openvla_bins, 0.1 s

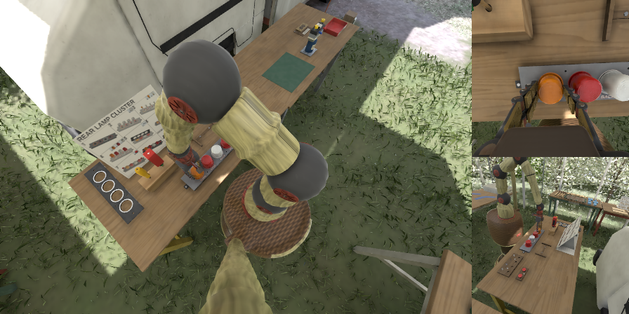R -210 72 872, 0 39 92, 64 -71 30, 56. Base. Camera 897, 0 -39 -92

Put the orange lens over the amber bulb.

128 128 128 128 128 128 127 128 128 128
